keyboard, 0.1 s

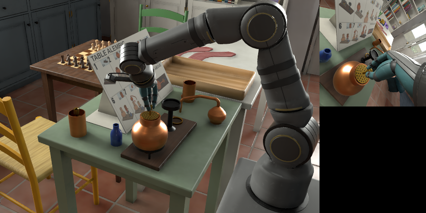R -10 465 848, 10 99 -2, 36 -2 93, 5, tips 13 29 104, 20 46 106, 5 47 105. Base. Camera 645, 2 48 88, 100 -4 0

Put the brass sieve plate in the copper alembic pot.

> a1 f6 x5
